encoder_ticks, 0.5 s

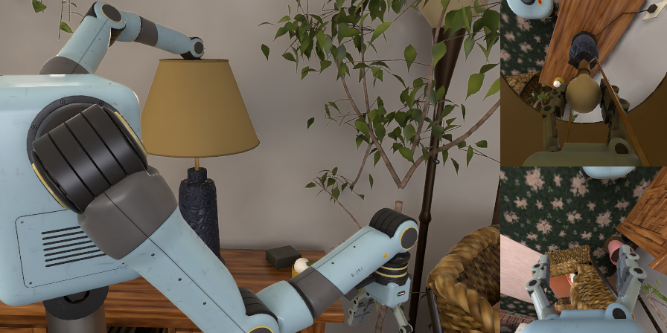R joints 29 0 84 0 -114 0, 514 -241 270, -1 0 -100, 0 100 0, 104. L joints -33 133 65 142 -73 -23, 472 609 579, 4 -1 -100, 6 100 0, 55. Torso joints 703. Camera -44 -745 812, 46 85 -27, 88 -47 1
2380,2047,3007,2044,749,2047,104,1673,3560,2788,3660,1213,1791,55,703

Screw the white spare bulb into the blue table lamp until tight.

2380,2047,3007,2044,749,2047,104,1672,3560,2785,3662,1211,1765,66,703
